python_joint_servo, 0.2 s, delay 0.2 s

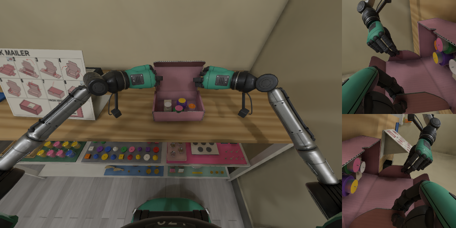R joints 29 40 -14 115 81 -50 -93, 565 -125 167, 86 25 -45, -19 97 17, 0, tips 17 44 121, 23 57 124, 7 55 124, -10 43 56, -22 41 51. L joints 41 47 -34 117 68 -36 -72, 567 71 172, 88 -20 -44, 14 98 -17, 0, tips 17 -42 122, 22 -54 125, 7 -55 124, -10 -43 56, -22 -42 51. Torso joints 240. Base. Head 0 41. Camera 139 0 439, 66 0 -75, 0 -100 0
right.servo_j([0.504, 0.689, -0.240, 2.000, 1.406, -0.875, -1.622])
right.gripper.move(0.000)
right.move_thumb(0.017, 0.044, 0.121)
right.move_index(0.023, 0.057, 0.124)
right.move_middle(0.007, 0.055, 0.124)
right.move_ring(-0.010, 0.043, 0.056)
right.move_little(-0.022, 0.041, 0.051)
left.servo_j([0.724, 0.814, -0.598, 2.045, 1.183, -0.633, -1.261])
left.gripper.move(0.000)
left.move_thumb(0.017, -0.042, 0.122)
left.move_index(0.022, -0.054, 0.125)
left.move_middle(0.007, -0.055, 0.124)
left.move_ring(-0.010, -0.043, 0.056)
left.move_little(-0.022, -0.042, 0.051)
torso.move(0.240)
base.move(0.000, 0.000, 0.000)
head.move(0.001, 0.719)

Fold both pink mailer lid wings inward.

right.servo_j([0.233, 0.660, -0.137, 2.067, 1.572, -0.745, -1.995])
right.move_thumb(0.019, 0.061, 0.113)
right.move_index(0.022, 0.047, 0.120)
right.move_middle(0.006, 0.045, 0.119)
right.move_ring(-0.010, 0.044, 0.055)
left.servo_j([0.532, 0.919, -0.617, 2.130, 1.252, -0.342, -1.499])
left.move_thumb(0.019, -0.062, 0.112)
left.move_index(0.021, -0.044, 0.120)
left.move_middle(0.005, -0.045, 0.119)
left.move_ring(-0.010, -0.043, 0.055)
left.move_little(-0.021, -0.041, 0.051)
head.move(-0.002, 0.719)
